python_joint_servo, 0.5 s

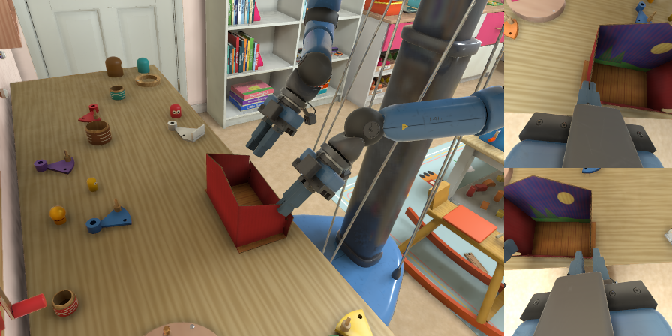R joints -49 -22 113 -31 -67 48, 362 -50 106, 63 0 -78, 10 -99 8, 20. L joints -26 -27 108 -22 -41 32, 398 125 79, 70 -6 -71, -8 -100 0, 1. Torso joints 737. Camera 736 512 560, -44 -67 -61, -86 50 7
right.servo_j([-0.858, -0.381, 1.971, -0.540, -1.164, 0.836])
right.gripper.move(0.020)
left.servo_j([-0.445, -0.464, 1.891, -0.386, -0.723, 0.559])
left.gripper.move(0.001)
torso.move(0.737)

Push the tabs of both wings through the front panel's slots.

right.servo_j([-0.576, -0.204, 2.087, -0.098, -1.431, -0.079])
right.gripper.move(0.035)
left.servo_j([-0.444, -0.459, 1.890, -0.378, -0.736, 0.550])
left.gripper.move(0.000)
